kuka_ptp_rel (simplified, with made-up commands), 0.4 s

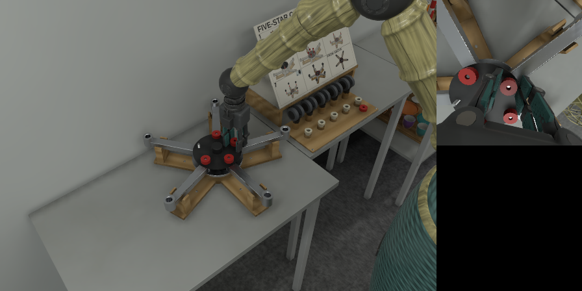R joints 147 -7 2 107 8 -40 91, 716 -146 109, 0 0 -100, -100 2 0, 37. Torso joints 532. Camera 192 629 1033, 43 -56 -71, -82 -57 -4

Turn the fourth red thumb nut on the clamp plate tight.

PTP_REL {A1 -1.11, A2 9.19, A3 7.71, A4 -0.09, A5 -19.06, A6 -0.49, A7 -32.45}
